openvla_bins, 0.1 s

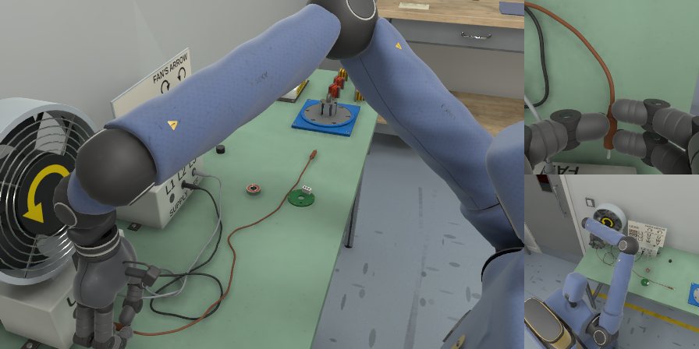R -226 249 730, 0 83 56, -31 54 -79, 2, tips 0 -14 159, 15 9 162, -15 12 161. Base. Camera 1517, -1 -82 -57

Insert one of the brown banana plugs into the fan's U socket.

128 128 128 128 128 128 0 128 129 127 128 127 128 128 127 127 128 128 128
